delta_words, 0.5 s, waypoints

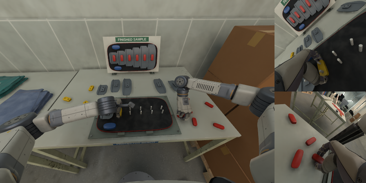R 291 524 325, 0 100 0, 10 0 -100, 28, tips 15 25 124, 24 68 125, 6 68 125, -10 40 66, -21 39 59. L -118 506 340, 0 100 0, 6 0 -100, 55, tips 15 -9 125, 24 -79 125, 6 -79 125, -10 -43 56, -22 -42 51. Base. Head -4 44. Camera 539, 0 69 72, 100 0 0

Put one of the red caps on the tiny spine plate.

R down 1 tipaway 0 close 22t500503500i500492500m500491500r500500500l500500500 L left 6 up 36 away 8 open 7t500504500i500496500m500496500r500501500l501501500 B500500500 E501500
